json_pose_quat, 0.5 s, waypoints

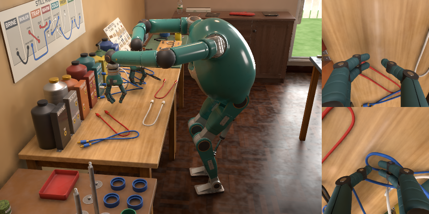R 473 46 64, 2 3 -100, 90 44 3, 14, tips 0 -16 145, 12 14 146, -12 14 146. L 598 279 70, -2 7 -100, -93 37 5, 26, tips 0 22 145, 12 -21 146, -12 -21 146. Base. Camera 525 1862 821, -9 -89 -45, -99 11 -2
{"right": {"position": [0.473, 0.046, 0.064], "rotation": [0.001, -0.528, -0.849, -0.016], "gripper": 0.014, "thumb": [0.000, -0.016, 0.145], "index": [0.012, 0.014, 0.146], "middle": [-0.012, 0.014, 0.146]}, "left": {"position": [0.598, 0.279, 0.070], "rotation": [0.010, -0.562, 0.827, 0.036], "gripper": 0.026, "thumb": [0.000, 0.022, 0.145], "index": [0.012, -0.021, 0.146], "middle": [-0.012, -0.021, 0.146]}, "base": [0.000, 0.000, 0.000]}

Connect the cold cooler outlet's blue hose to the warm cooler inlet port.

{"right": {"position": [0.479, 0.045, 0.083], "rotation": [-0.005, -0.799, -0.602, -0.010], "gripper": 0.025, "thumb": [0.000, -0.022, 0.145], "index": [0.012, 0.020, 0.146], "middle": [-0.012, 0.020, 0.147]}, "left": {"rotation": [0.011, -0.558, 0.829, 0.036], "gripper": 0.025, "middle": [-0.012, -0.020, 0.146]}}
